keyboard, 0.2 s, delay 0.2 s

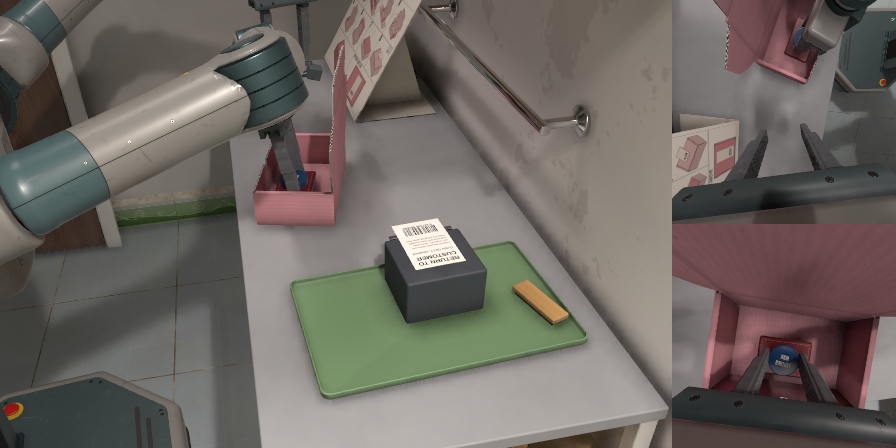R -105 643 1096, 17 99 -2, -9 0 -100, 52. L -118 496 1313, 0 100 -1, -90 0 -43, 60. Base. Camera 1412, -2 57 82, 100 4 0

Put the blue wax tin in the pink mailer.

R> f1 z10
